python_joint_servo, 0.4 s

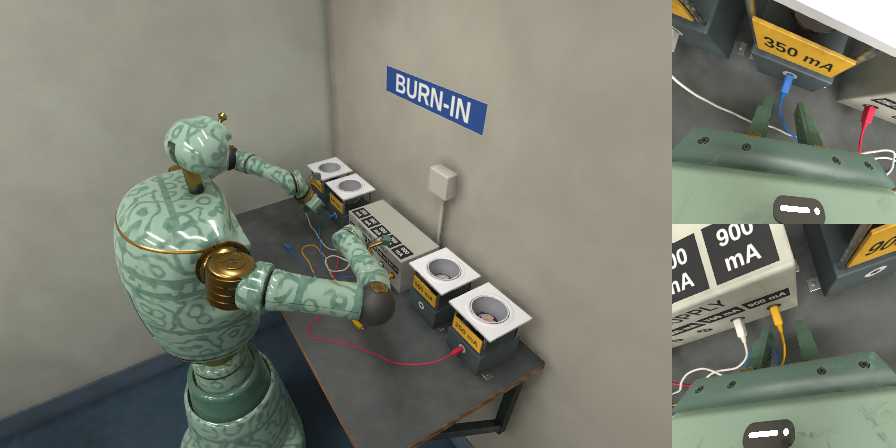R joints 85 37 -95 114 71 -95 -62, 527 -144 81, 53 -4 -85, -11 -99 -2, 32. L joints 78 56 -87 119 68 -88 -78, 521 259 83, 52 7 -85, 13 -99 0, 32. Torso joints 308. Base. Camera 2 -914 960, 35 73 -59, 88 -47 -5
right.servo_j([1.485, 0.650, -1.664, 1.985, 1.244, -1.661, -1.074])
right.gripper.move(0.032)
left.servo_j([1.361, 0.986, -1.512, 2.072, 1.193, -1.541, -1.355])
left.gripper.move(0.032)
torso.move(0.308)
base.move(0.000, 0.000, 0.000)

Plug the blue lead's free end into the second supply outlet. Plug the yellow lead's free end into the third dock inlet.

right.servo_j([1.539, 0.635, -1.702, 2.090, 1.428, -1.941, -0.622])
left.servo_j([1.405, 0.917, -1.556, 2.191, 1.362, -1.931, -0.769])
